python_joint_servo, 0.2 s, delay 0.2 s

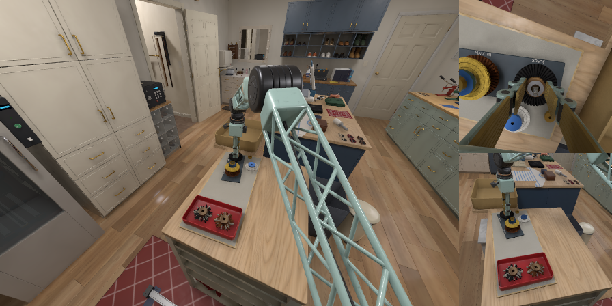R joints -31 58 61 0 61 -69, 888 525 85, 0 0 -100, 98 18 0, 42. Torso joints 154. Camera 61 243 719, 75 30 -59, 37 -93 0
arm.servo_j([-0.547, 1.007, 1.068, 0.004, 1.069, -1.207])
arm.gripper.move(0.042)
torso.move(0.154)

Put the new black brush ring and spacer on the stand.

arm.servo_j([-0.548, 1.016, 1.072, 0.004, 1.055, -1.207])
arm.gripper.move(0.034)
